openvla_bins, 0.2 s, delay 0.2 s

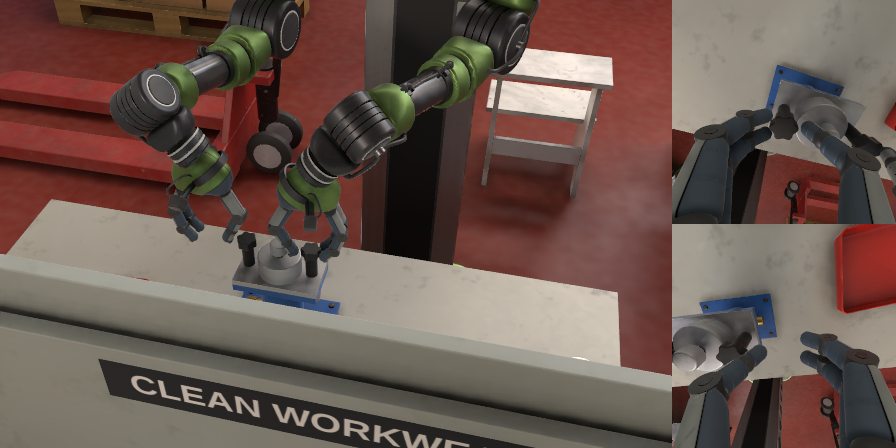R -196 11 1205, 1 75 66, -96 -17 20, 36, tips 0 -28 146, 12 26 147, -12 25 146. L -38 36 1175, 0 75 66, -100 -2 3, 31, tips 0 28 145, 12 -21 146, -12 -20 146. Base. Camera 1835, -1 -75 -66

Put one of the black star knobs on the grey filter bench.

128 128 128 128 128 128 74 128 128 128 128 128 128 128 128 128 128 128 127 128 128 128 18 128 115 124 128 136 126 128 137 126 128 128 128
